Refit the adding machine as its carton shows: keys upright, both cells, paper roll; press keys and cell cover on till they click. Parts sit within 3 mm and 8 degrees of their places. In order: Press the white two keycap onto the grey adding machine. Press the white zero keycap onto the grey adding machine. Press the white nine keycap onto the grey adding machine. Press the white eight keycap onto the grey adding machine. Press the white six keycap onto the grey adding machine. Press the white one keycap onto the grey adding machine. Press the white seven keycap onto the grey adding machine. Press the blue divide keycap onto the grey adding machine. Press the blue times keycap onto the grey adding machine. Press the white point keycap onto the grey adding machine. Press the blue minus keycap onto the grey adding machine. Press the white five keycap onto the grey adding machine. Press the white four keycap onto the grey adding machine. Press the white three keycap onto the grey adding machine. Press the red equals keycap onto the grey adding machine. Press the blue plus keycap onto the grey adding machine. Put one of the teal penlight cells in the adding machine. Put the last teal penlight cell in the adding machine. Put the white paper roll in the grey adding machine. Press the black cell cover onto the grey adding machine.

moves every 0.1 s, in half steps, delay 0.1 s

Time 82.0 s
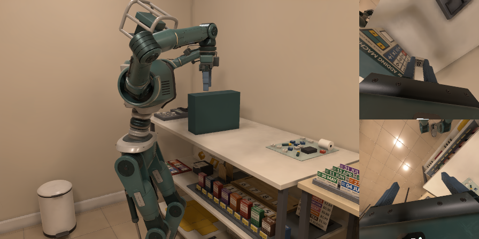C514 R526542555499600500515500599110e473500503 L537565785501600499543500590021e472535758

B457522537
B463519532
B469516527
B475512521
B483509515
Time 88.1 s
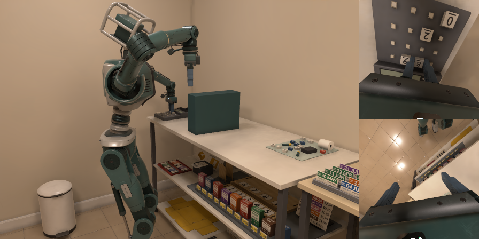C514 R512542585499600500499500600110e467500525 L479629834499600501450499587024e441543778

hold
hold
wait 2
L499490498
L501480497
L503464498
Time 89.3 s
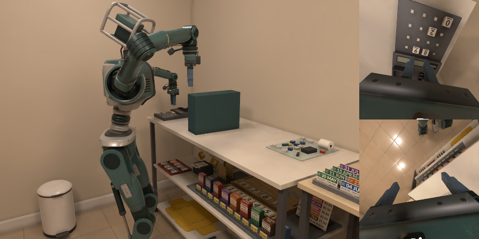C514 R511542585499600500499500600110e467500525 L485611830499600501448499585028e434538778

L564422448500494500500
L570426442500494500500
L571430441500492500500
L571432441499492498500
L573436440497494499500
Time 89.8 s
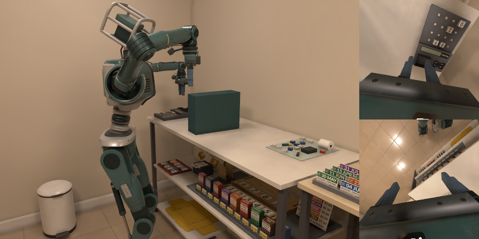C514 R512542585499600500499500600110e467500525 L502590815500600501442499581030e436538778

L575438439498494501500
L577440438500492500500
Re500500500 L578440437500492500500e567490491
L578442437500494500500
L575444439500494500500
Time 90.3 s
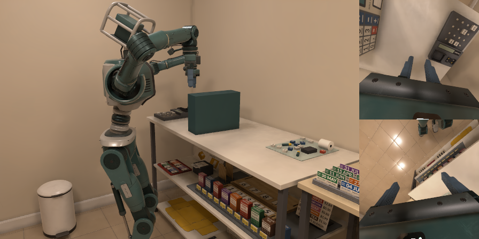C514 R512542585500600500499500600110e467500525 L525572797500600501436499577030e456537776

L561458447500492500500
L545468462499492498500
L524482482
L508496495
hold
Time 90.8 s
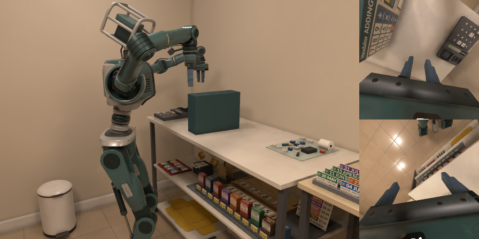C514 R512542585499600500499500600110e467500525 L535565788500600500433500574030e466535772

hold
L498500501 B501500500
B505497497
B513492491
B522485483
B531479477
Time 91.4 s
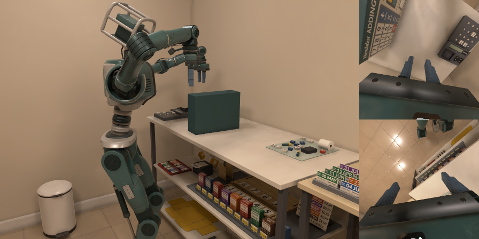C514 R513542583500600500500500600110e468500523 L538565787501600500434500575030e470535771

B539474471
B546470467
B551466463
B554463460
B556462459
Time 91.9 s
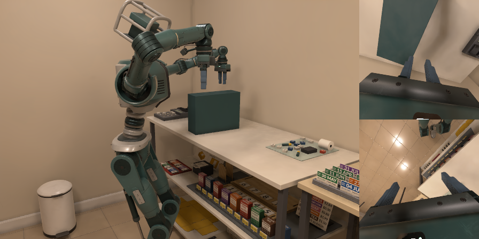C514 R529542555500600500513500599110e477500499 L579565754500600500444500583030e514535744

B556461458
B555462459
B553464461
B548468465
L498500501500500500500 B542472469
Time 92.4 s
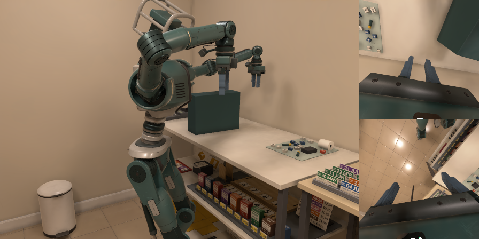C514 R542542522500600500526500597110e483500477 L619565713500600500455500590030e549535716

B536476474
B528482479
B519488486
B509494493
hold
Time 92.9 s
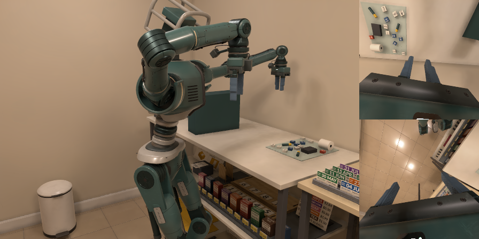C514 R548543500499600501535500594110e485500461 L643565682500600501464499593030e572535692

hold
hold
hold
hold
hold
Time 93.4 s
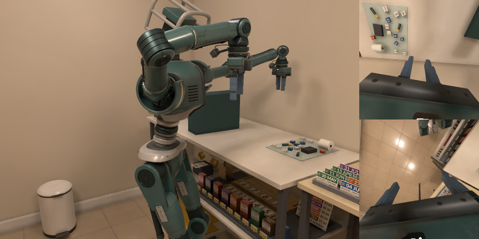C514 R548542500500600500535500594110e485500461 L643565682500600500464500593030e573535692

hold
L518522495505496492500
L541550491509492485500
L561578485510492482500
L573594480510492482500
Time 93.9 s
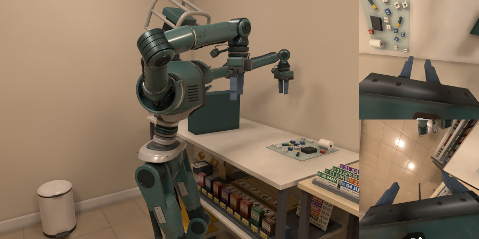C514 R548542500500600500535500594110e485500460 L648572681507600505460498592030e573536691

L579606479510490482500
L579612479509490480500
L575618481509490480500
L571618481511492479500e531538452
L560616483509492478500
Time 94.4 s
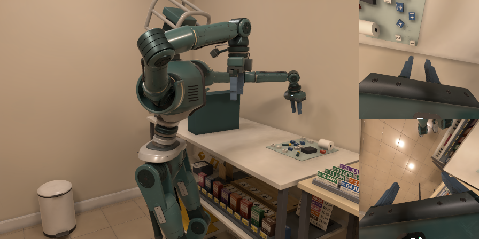C514 R548542500500600500535500594110e485500460 L670604675524596516452497588030e583547679

L548606486508492479500
L530586495508490479500
L516562499509492480500
L507536500505494485500
L502516499502498492500
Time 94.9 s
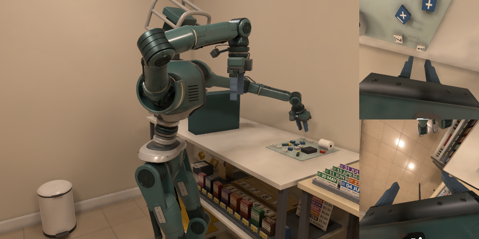C514 R548542500500600500535500594110e485500460 L677624674537589525446499584030e586555673

hold
hold
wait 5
L501500502
hold
L500500500
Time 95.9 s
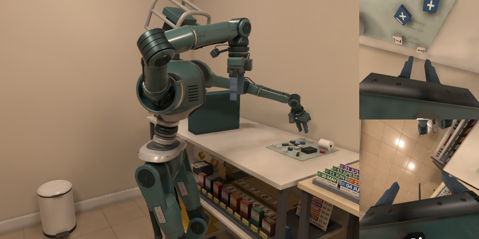C514 R548542500500600500535500594110e485500460 L678625674539588526445500584030e585556674

hold
hold
L500518500
L500534500
L500540500
L501534502500502500500
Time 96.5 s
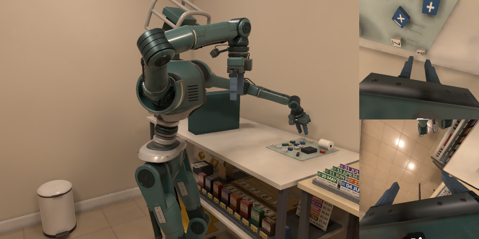C514 R548542500500600500535500594110e485500460 L678628674539588525446500584030e585558673

L500526500
L500518500
L500512500
hold
hold
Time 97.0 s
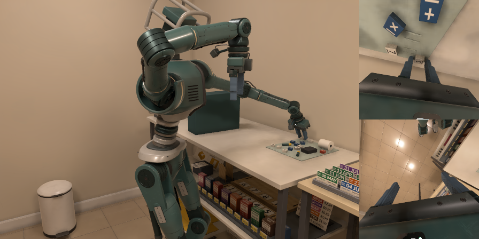C514 R548542500500600500535500594110e485500460 L678635674540588525446500584030e586561670

L500500500500500500482
hold
hold
hold
hold
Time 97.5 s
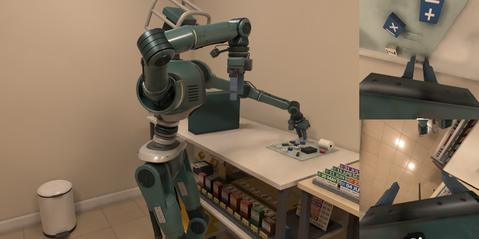C514 R548542500500600500535500594110e485500460 L678635674540588525446500584021e586561670

hold
L500486500
L498468501
L493440504e492464533
L485420507498498504500
L471404514492490505500
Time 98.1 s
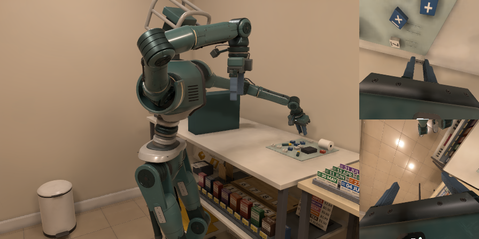C514 R548542500500600500535500594110e485500460 L677626675540588525446500584021e585557673

L454400522487484506500
L441402530485480507500
L433408533483478511500
L428412536482478513500
L425416538484478515500
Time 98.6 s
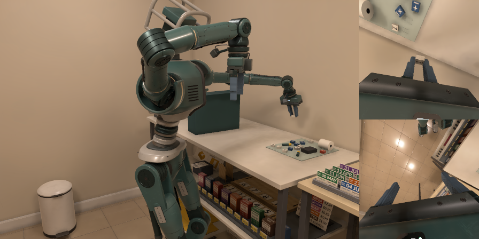C514 R548542500500600500535500594110e485500460 L663600681530593519433506574021e575546689

L420420538484478515500
L418422539484478515500
L415424542485478517500
L412426541485478517500
L412428541486476518500
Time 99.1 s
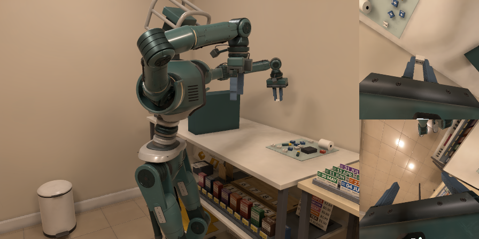C514 R548542500500600500535500594110e485500460 L639577693513599508418506557021e560539701

L415430542486476518500
L430444535487476517500
L448460526491478513500
L472480513495486508500
L490494504
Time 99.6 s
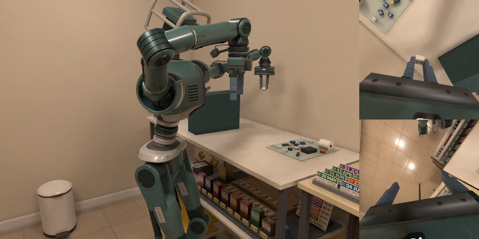C514 R548542500500600500535500594110e485500460 L623564700500600500408500540021e553537705

hold
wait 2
B499500501
B493503506
B482507515
B470512527
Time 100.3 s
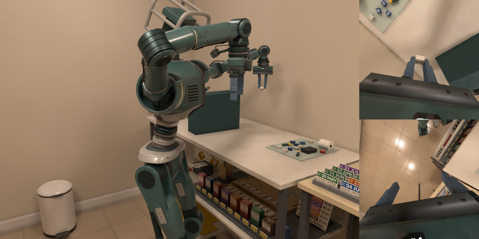C514 R548543501499600501534500594110e485500461 L620564702499600500408499539021e552537706

B458515537
B449518545
B442520550
B440521553
B441520552
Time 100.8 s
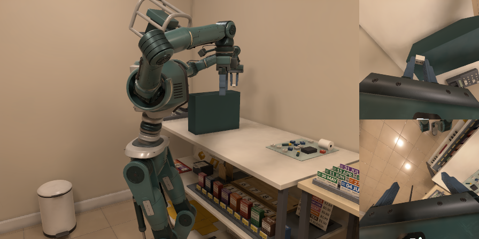C514 R537542532499600500517500599110e483500481 L574565743500600500402500522021e505537734

B444519550
B450518544
B459515536
B470511527
B483506516
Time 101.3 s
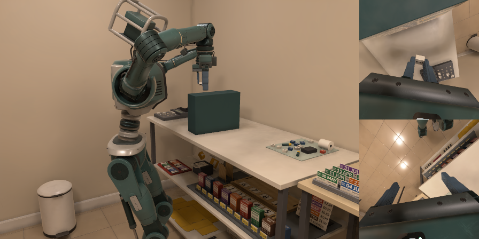C514 R525542555500600500503500600110e478500496 L530565769500600500400500508021e467537749

hold
hold
hold
hold
hold
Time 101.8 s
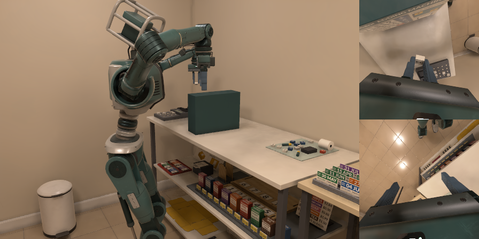C514 R524542557499600500501500600110e478500499 L526565771500600500400500506021e459537752

hold
hold
L481512519504492502500
L459526540508486505500
L437542561510484505500
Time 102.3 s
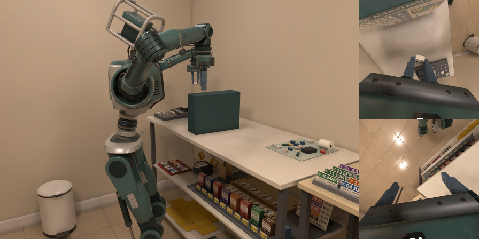C514 R524542557499600500501500600110e478500499 L522567775498600503400498501021e455537752

L424550574516482507500
L418554580517482508500
L420554579517484508500
L419556582518484505500
L420556579518482505500
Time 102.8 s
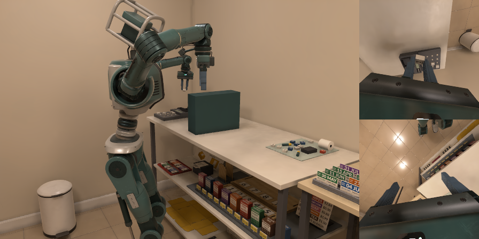C514 R524542557499600500501500600110e478500499 L501581795490598516401493485021e440535751

L420558579518482505500e465498494
L421560578518484505500
L421560578517484504500
L422562575518484503500
L424564574518484503500
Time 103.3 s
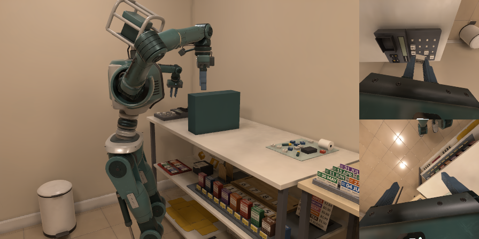C514 R524542557499600500501500600110e478500499 L481596814483594528405492470021e435534750

L427568572518484503500
L432576569517484501500
L438582560516486499500
L458576543513486499500
L477562524510486496500
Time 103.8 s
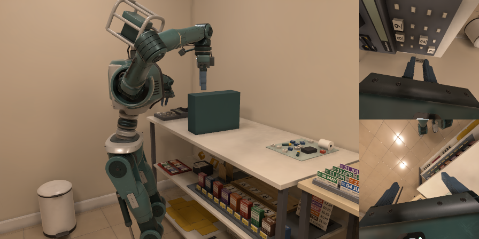C514 R524542557499600500501500600110e478500499 L462615832477589540410496456021e439536751

L494540509504490495500
L498522501501494497500
L502510499
hold
hold
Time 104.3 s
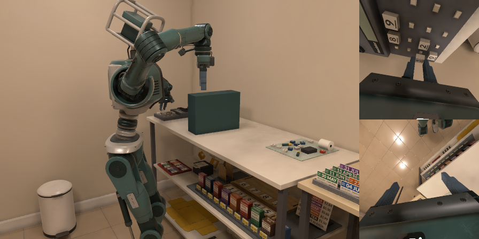C514 R524542557500600500501500600110e478500499 L461623834476588541413500450021e445539752

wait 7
L501500497
hold
L500500500
hold
hold
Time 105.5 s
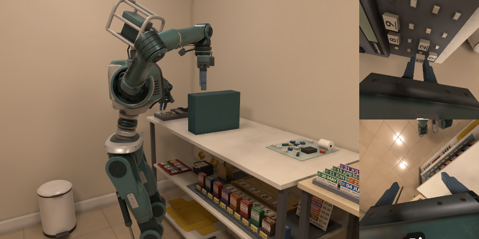C514 R524542557499600500501500600110e478500499 L461623834476588541413500450021e445539752

hold
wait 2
L507474493498506501500
L519446481495512503500
L537426460490514504500e446484489
L555418442487514501500
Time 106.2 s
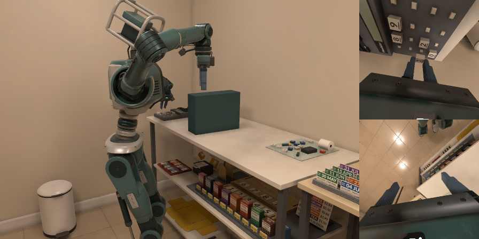C514 R524542557499600500501500600110e478500499 L463618832477589540411498454021e441537751

L568418429486514500500
L574426423486514500500
L578434418485516498500
L579440415482516497500
L582444413482514497500
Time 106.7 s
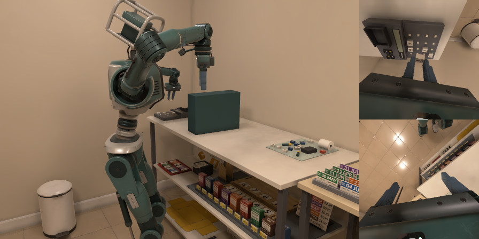C514 R524542557499600500501500600110e478500499 L482596811483594531405493468021e433534750

L584448412483514496500
L584450412483516496500
L584450412483516496500
L584450412483516496500
L584452412484516493500
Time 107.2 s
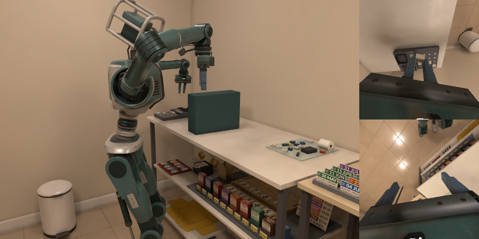C514 R524542557500600500501500600110e478500499 L505582788490598518402493483021e442535751

L584454412484516493500
L584454412484516493500
L584456412484516493500
L581458414486516492500
L565466431490516495500
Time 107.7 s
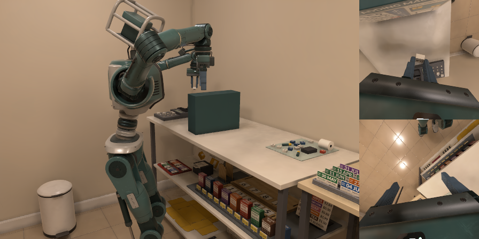C514 R524542557499600500501500600110e478500499 L525570767497600506400497497021e456537752

L547476451492514495500
L525488475
hold
L500500500
L500500500500502500500
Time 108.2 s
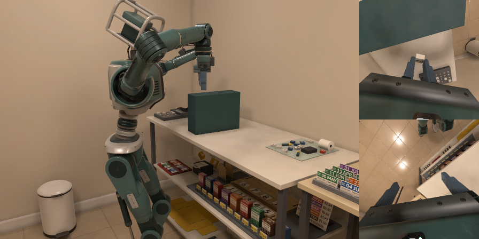C514 R524542557499600500501500600110e478500499 L535565756500600501400500506021e466538751

hold
hold
B501500499
B508498492
B521494478
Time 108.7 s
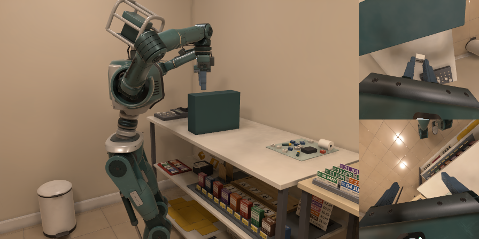C514 R524542557500600500502500600110e478500498 L537565755501600500400501508021e468538750

B535490461
B547486448
B554484440
B557482437
B556483437
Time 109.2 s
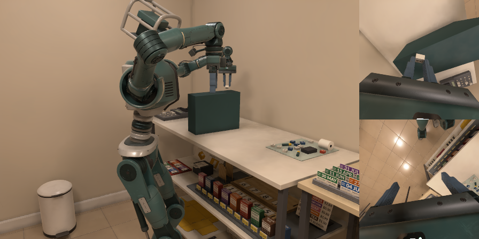C514 R535542533500600500521500598110e478500484 L586565725500600500404500527021e517538733

B551484443
B543487453
B530491467
B515496482
hold
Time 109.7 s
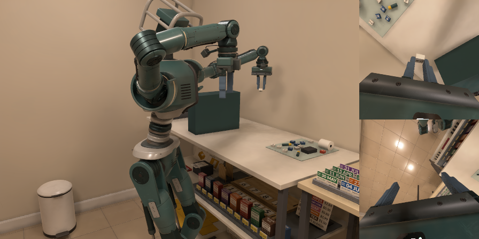C514 R541543512499600501535500594110e478500473 L620565694500600501409499541021e551538715

hold
hold
hold
hold
hold
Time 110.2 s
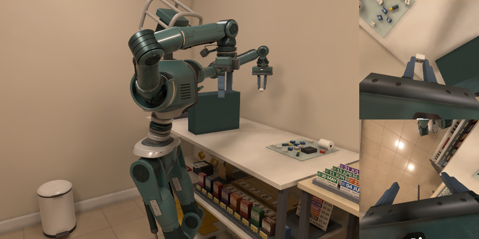C514 R540542512500600500535500594110e477500473 L619565694500600500409500541021e552538714

hold
hold
L503502498500502500500
L520518487504510495500
L541538474508516490500
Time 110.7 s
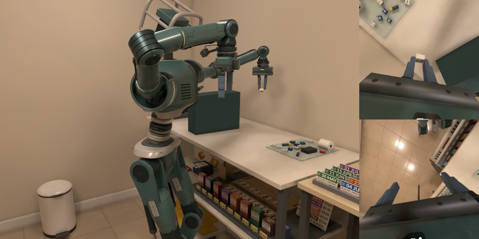C514 R540542512500600500535500594110e477500473 L620565694501600501409500542021e553538713

L562558463512520485500
L577570454514522482500
L582576451513524480500
L582578451516522480500
L581580452516522480500
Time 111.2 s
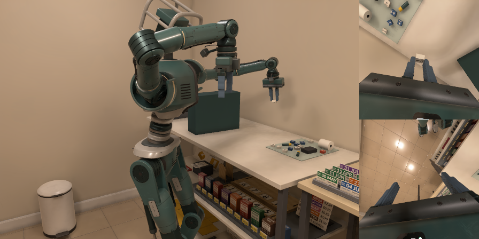C514 R540542512500600500535500594110e477500473 L638582683516598511420507559021e561542708

L581582452517522482500
L579584453517520482500
L576588455518520484500e541532446
L569592459518520487500e539532442
L560594464517520489500e534536441
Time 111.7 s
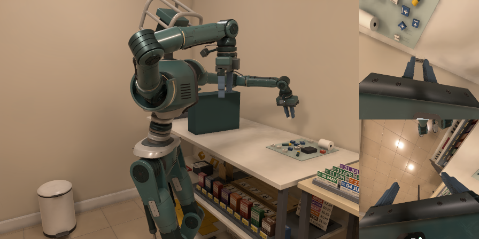C514 R540542512500600500535500594110e477500473 L660607670534591522435506576021e575552692

L541586474515520493500e522536453
L522568486512520497500e512524471
L508542497507514500500e505516485
L502522499e501506494
L500510500500502500500e501504497
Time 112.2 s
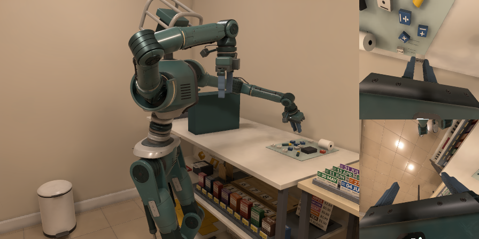C514 R540542512500600500535500594110e477500473 L666623667539588525446500584021e579558684

hold
hold
hold
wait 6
L498498501
hold
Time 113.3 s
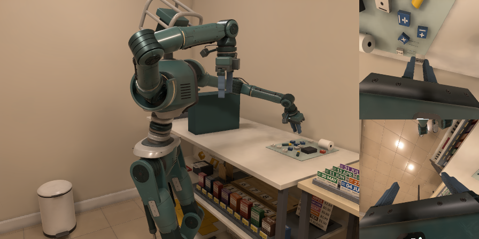C514 R540542512500600500535500594110e477500473 L666623667540588525446500584021e578558684

hold
hold
L502518499
L500536500
L500546500
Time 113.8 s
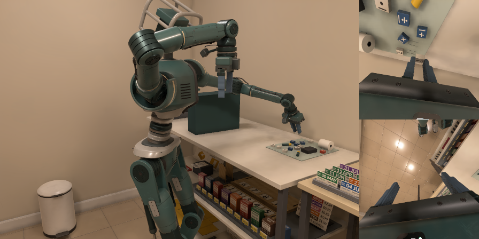C514 R540542512500600500535500594110e477500473 L666624667540588525446500584021e578559684

L500542500
L500526500
hold
hold
hold
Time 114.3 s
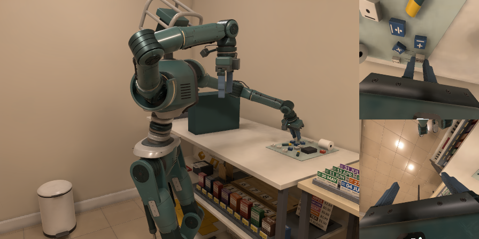C514 R540542512500600500535500594110e477500473 L666632667540588525446500584021e578562681

L500502500
L500506500
L499508498
L499508498
L499512498
L500500500
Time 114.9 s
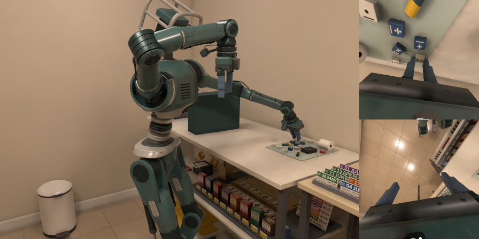C514 R540542512500600500535500594110e477500473 L666633667540588525446500584021e578563681

hold
hold
hold
hold
hold
L500500500500500500510
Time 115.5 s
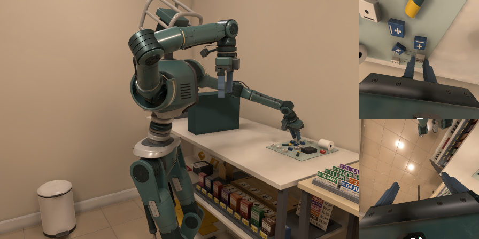C514 R540542512500600500535500594110e477500473 L666633667540588525446500584021e578563681

L500500500500500500509
hold
hold
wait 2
L500492500
L500482500
